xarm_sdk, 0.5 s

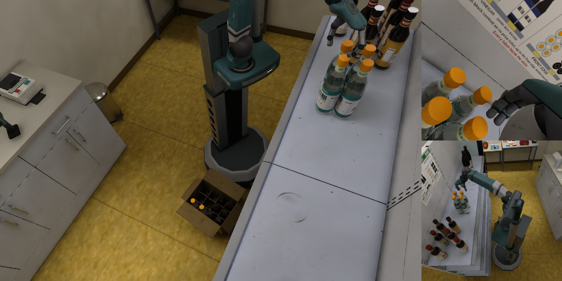R 517 45 1534, 2 -13 -99, 97 25 -1, 54, tips 15 12 124, 21 81 125, 4 81 125. Base. Camera 900 -599 2104, -49 21 -85, 53 84 -10
arm.set_servo_cartesian([517.5, 45.2, 1533.5, -179.5, 7.3, 104.4])
arm.set_gripper_position(478)
arm.move_thumb(14.7, 12.4, 124.1)
arm.move_index(21.0, 81.5, 125.3)
arm.move_middle(4.0, 81.2, 125.0)
base.move(0.0, 0.0, 0.0)

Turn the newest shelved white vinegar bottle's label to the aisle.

arm.set_servo_cartesian([523.7, 45.7, 1538.7, -174.0, 3.5, 99.8])
arm.set_gripper_position(480)
arm.move_thumb(14.8, 12.5, 124.2)
arm.move_index(21.1, 81.7, 125.2)
arm.move_middle(4.2, 81.3, 125.8)
